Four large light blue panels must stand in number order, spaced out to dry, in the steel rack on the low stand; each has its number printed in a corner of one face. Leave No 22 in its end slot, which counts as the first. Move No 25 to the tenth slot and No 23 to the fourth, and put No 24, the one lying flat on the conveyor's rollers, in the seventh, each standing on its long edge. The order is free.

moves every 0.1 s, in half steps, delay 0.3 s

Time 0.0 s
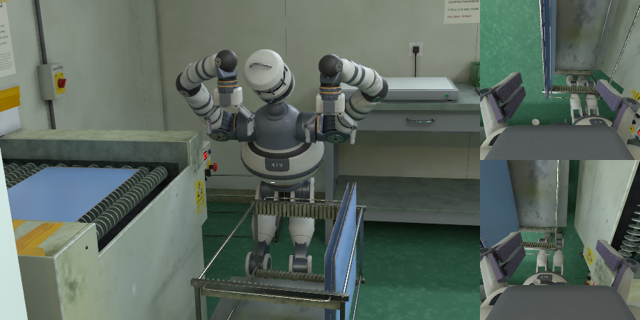C517 R486612704500600500402500522120e452579757 L563616681500600500402500522120e605585727

hold
R500492502e509478514 L500492502e495478513
R502476502e524444531 L500476502e488442532
R501454504498500500500e532422537 L501454504498500500500e484418540
R502442502496500501500e532420533 L502442502e483414537
R500446500e531426528 L500444500498500502500e479420533
R498460498500500500500e534432523 L500458498e476426530
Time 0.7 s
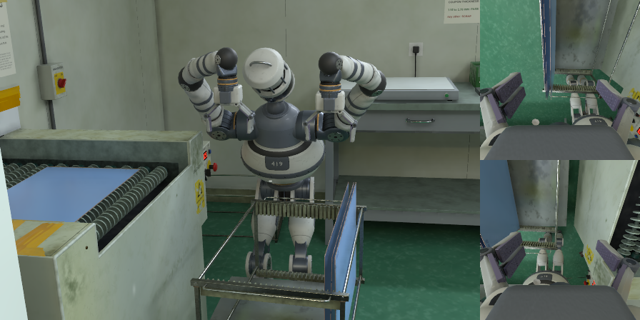C517 R486608705500600500402500522120e456570761 L563612682500600500402500522120e603576731

R499480496e530452514 L501480496500500500500e477446522
R499496496502500498500e517478505 L499498496502500498500e482474509
L498508498
hold
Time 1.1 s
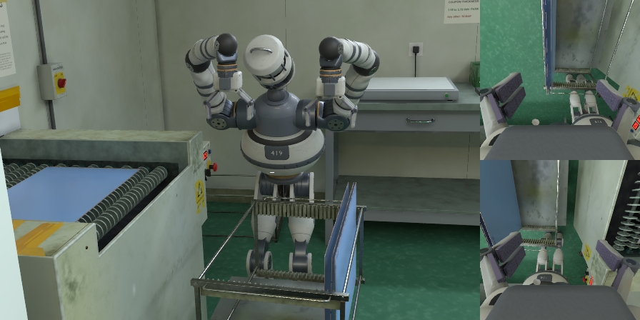C517 R486599705500600499402500522120e462557766 L563603682500600499403500522120e599561737

hold
hold
R509512508500500498500 L502514492494500499470
R519528516499500494500e476500510 L501534482488502498460
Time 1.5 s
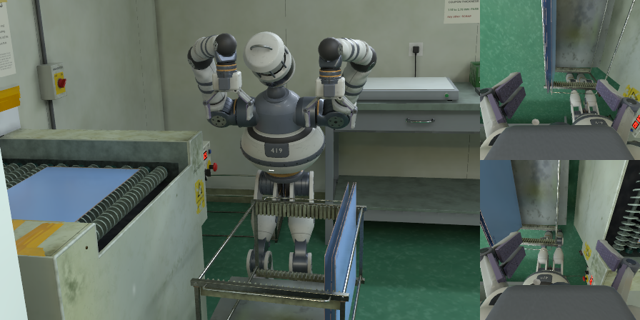C517 R486600704500600500402500522120e463557766 L562604681500600500403500522120e598561737

R537550530500500488500e453508509 L501562472480504496460e530514494
R548564538501500482500e436520504 L501580464474506495460e544530484
R556574546502500480500e430532494 L502594458471506494500e552544473
R560578548502500478500e427546486 L503600454468506496460e551554469
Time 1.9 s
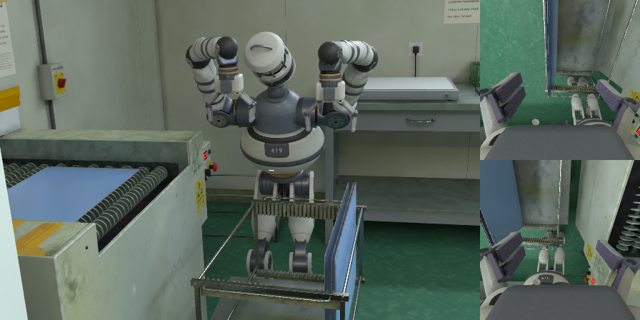C517 R490605707504600500403504522120e458557767 L563610678502600494403503523120e600562737

R562578549502500478500e433556479 L501600453466508495460e545558468
R562580549503500476500e440562474 L499602453466508495460e532552472
R562580549501500476500e453554479 L501598455470506496460e517540477
R562582549503500476500 L502592460474504497473e504530480
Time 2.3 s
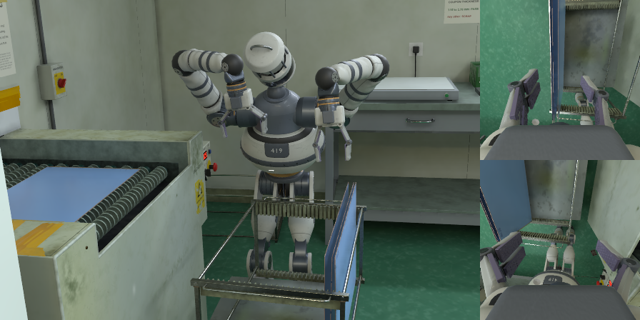C517 R501620716516599501404516522120e445565765 L563629670506596474404513526064e609571731

R561582551503500476500 L500580467482504499500e498526481
R562582549503500476500 L501568474488504498500e494526480
R560582548501500476500 L500554480494502499500
R560580548503500476500 L501542486
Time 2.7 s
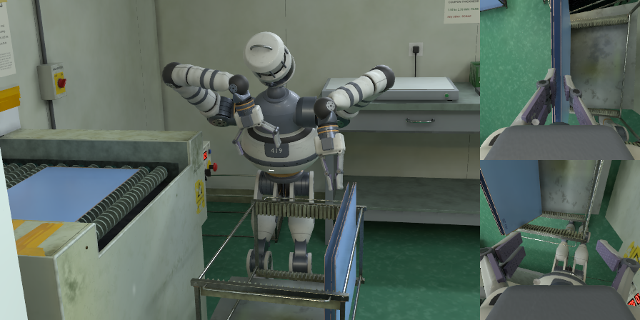C517 R513636726531595502407529523120e439573761 L563648662507591458406520527013e610578726

R558576548502500478500 L501524494
R553570543502500480500
R540554534501500484500 L500500500
R528538524500500488500e512516482
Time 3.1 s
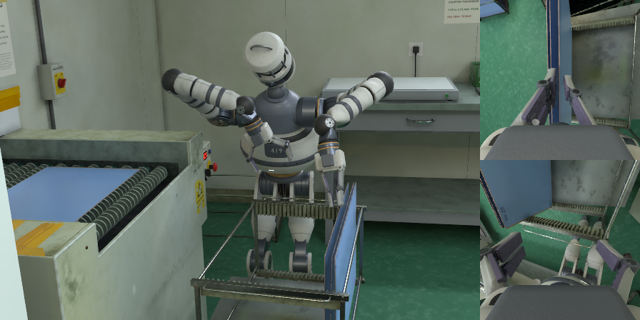C517 R525652735544590503413543524120e440578757 L564656659507589456406521527013e609582724

R514520513e504510491
R505508505e501506496
hold
hold
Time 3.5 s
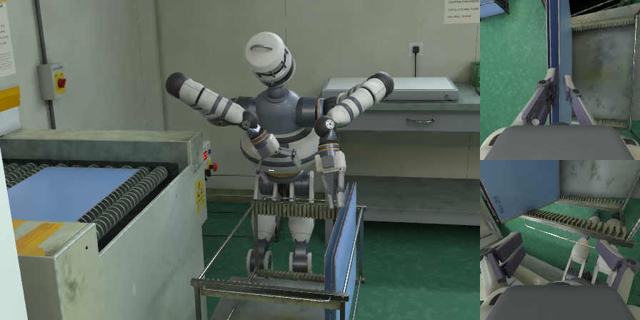C517 R531660741552586503416549524120e443580753 L564656659507589456406521527013e609582724

hold
hold
L500508498
L499516496
L499520496
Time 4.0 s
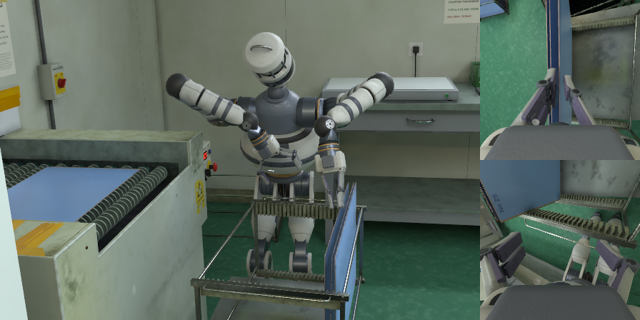C517 R531660741552586503416550524120e443580753 L564656659507589456406521527013e609582724

L498516498
L498510500
L496506501
L496504501
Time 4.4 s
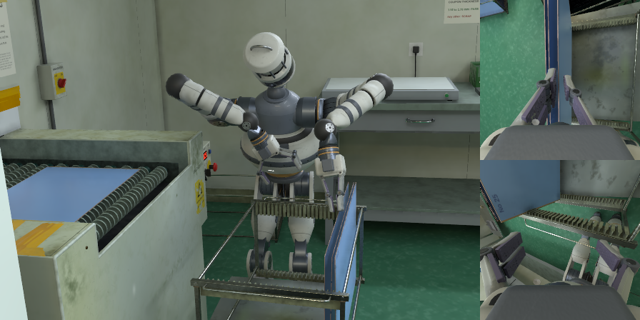C517 R531660741552586503416550524120e443580753 L563660658507589456406521527013e608583723

L494504501500500502500
L498504502504500513500
L502508500507500526500
L506516499508500530500
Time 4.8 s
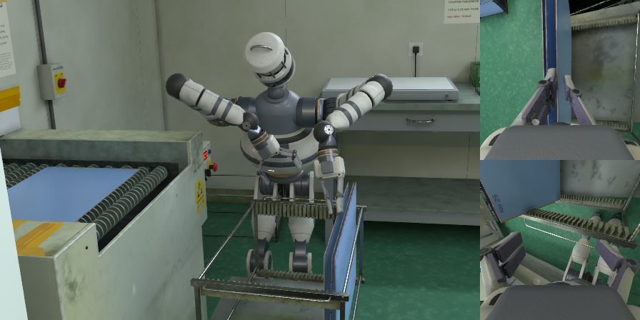C517 R531660741552586503416550524120e443580753 L562661658506589456406520527013e608584722

L507524497507500526500
L509528498505500515500
L509526498
L506516499
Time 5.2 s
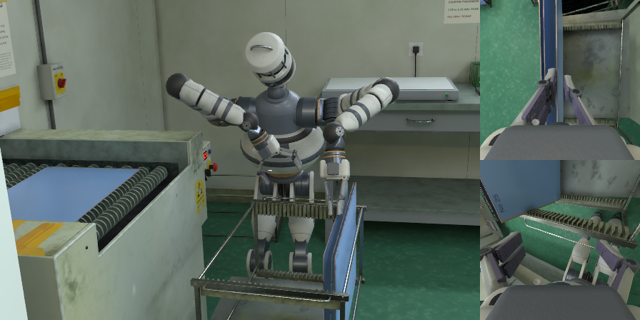C517 R531660741552586503416550524120e443580753 L563663658492591460404503527013e615588723

hold
hold
L502502498500500500487
hold
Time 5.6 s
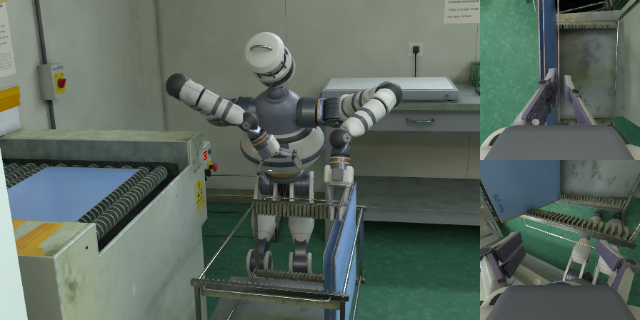C517 R531660741552586503416550524120e443580753 L564667658489591461404500527013e617590723

hold
hold
hold
hold
hold
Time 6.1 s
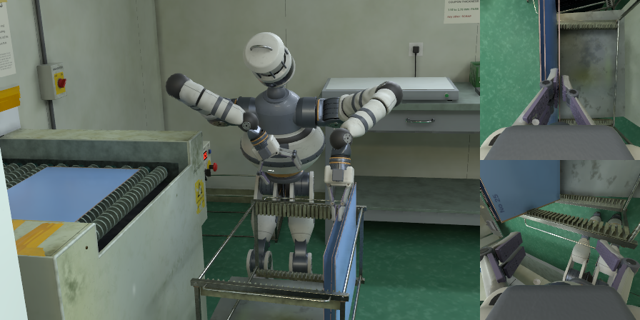C517 R532660741552586503416550524120e443580753 L565667658489591461404500527001e617590723

hold
L502486500
L502468500
L502438498e510484512
L500414498
L502392500
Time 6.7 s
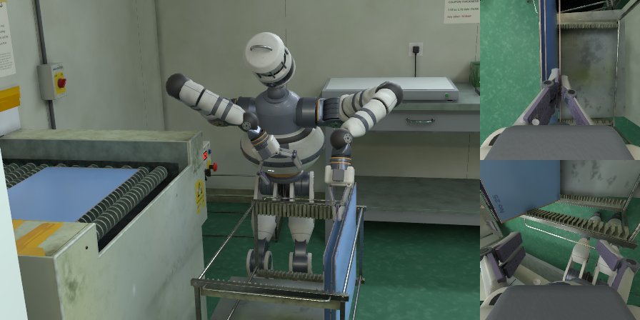C517 R532661740552586503416550524120e443580753 L565665658489592462404500528001e617589724

L500382500
L500376500
L498380498e496466520
L500382498e493470515
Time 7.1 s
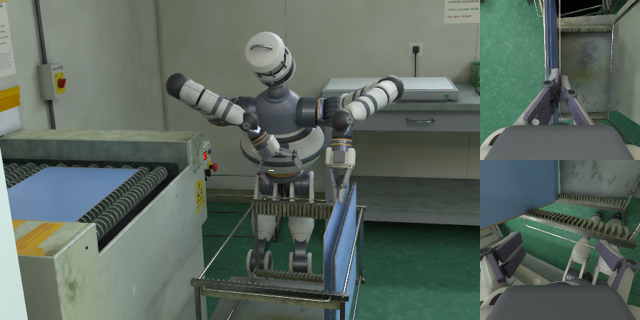C517 R532660740552586503416550524120e443580753 L565647658489592463404500528002e618583727

L498380498
L498378500
L498380500
L500380498
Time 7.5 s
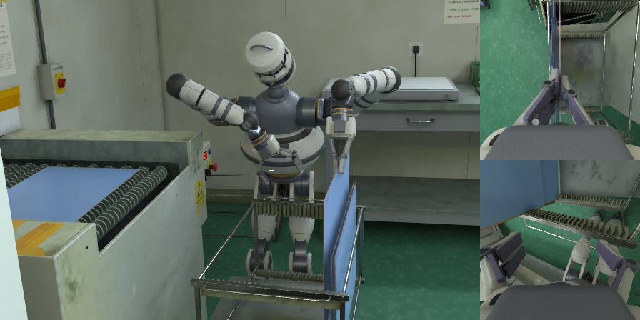C517 R532660740552586503416550524120e443580753 L565624658489592463404500528002e615576730

L498384500
L482398507
L465420513494498501500e460478506
L440452523493498503500e469484504
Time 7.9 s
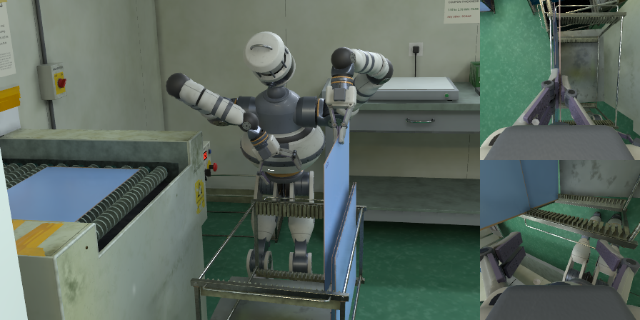C517 R532660740552586503416550524120e443580753 L565601658489592463404500528002e608569732

L425476530493500503500e478494500
L418490535
L424494536500504500500
L440496527
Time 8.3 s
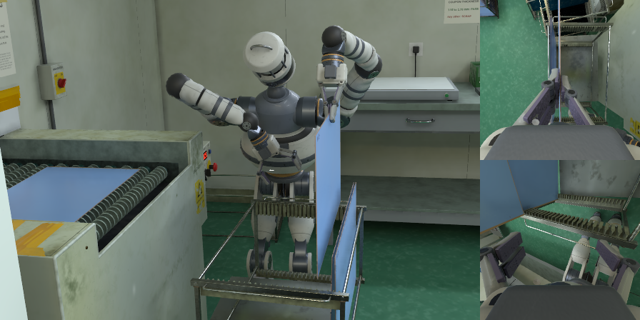C517 R532660741552586503416550524120e443580753 L555591661489591459403500526001e601565733

L458496518e488502498
L482494511e497506495
L495496505e500504498
L500496502500500502500e502498502
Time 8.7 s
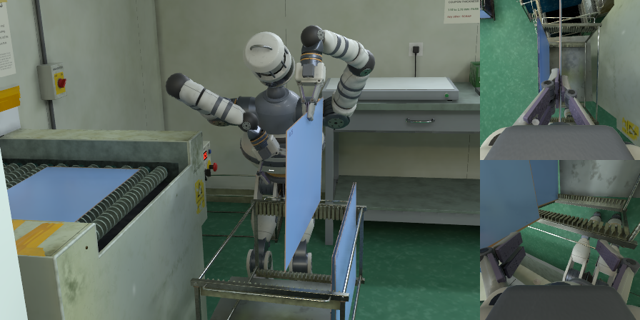C517 R531660741552586503416550524120e443580753 L542590667488590459404500527001e595564733

hold
hold
L502498502500500498500
L500502502498498498500
